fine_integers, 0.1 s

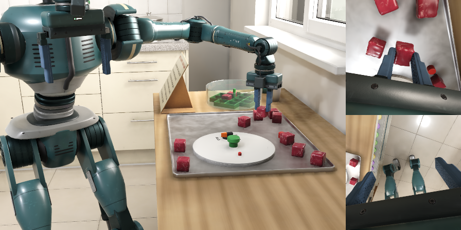R 471 -94 327, 0 0 -100, 0 -100 0, 110. L 304 613 78, 1 0 -100, 93 36 0, 29. Base. Camera 1234 -374 492, -79 52 -31, 56 83 -2
47099,-9448,32711,-31415,-3,5,11000,30426,61325,7841,17757,25826,-5,2919,0,0,0

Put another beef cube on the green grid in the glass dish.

47091,-9461,32715,-31413,-2,0,11000,27864,62458,11644,17748,25848,-23,2854,-7,-17,1
